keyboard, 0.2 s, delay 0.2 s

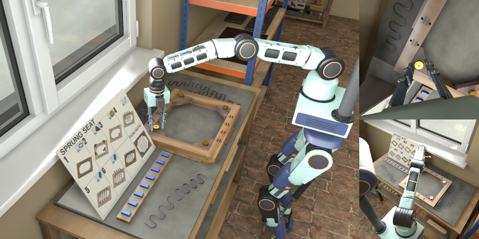R -50 987 1258, 0 100 0, 92 0 38, 35. Base. Camera 1070, 3 60 80, 100 -5 0

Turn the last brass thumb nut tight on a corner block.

> e9 x14
